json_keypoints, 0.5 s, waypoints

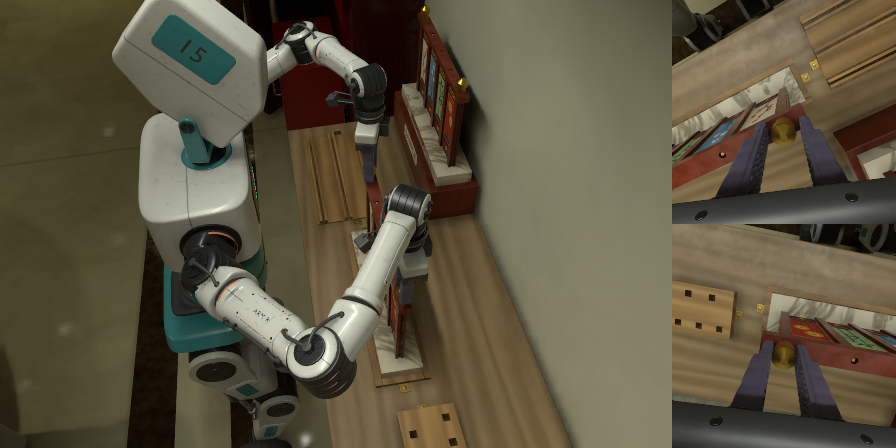R 406 -273 1071, 0 0 -100, 2 100 0, 27. L 425 87 1070, 0 0 -100, 37 93 0, 38. Base. Camera 197 -879 2029, 9 65 -76, 98 -20 -6
{"right": {"points": [406.6, -272.5, 1190.8, 405.9, -296.0, 1070.8, 406.7, -249.4, 1070.8]}, "left": {"points": [424.9, 87.0, 1190.3, 435.7, 113.6, 1070.3, 414.2, 60.1, 1070.3]}, "base": [0.0, 0.0, 0.000]}

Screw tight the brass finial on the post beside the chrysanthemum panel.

{"right": {"points": [406.6, -272.7, 1190.7, 397.3, -277.3, 1070.7, 415.0, -268.0, 1070.6]}, "left": {"points": [424.7, 87.2, 1190.2, 406.9, 109.4, 1070.1, 443.0, 64.5, 1070.2]}, "base": [0.1, 0.1, 0.000]}
